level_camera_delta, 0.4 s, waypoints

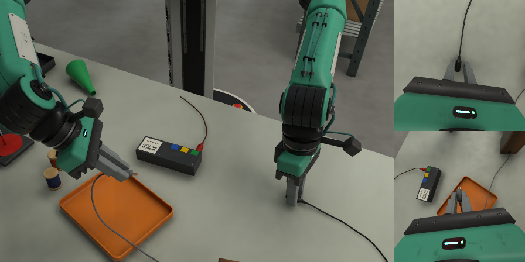R -140 574 502, 63 78 3, 5 0 -100, 12. L 201 666 516, 5 98 -19, -55 -13 -82, 22. Camera 683, 0 69 73, 100 0 0

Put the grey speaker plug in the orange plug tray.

R489545497499493501488 L500500500500500500500
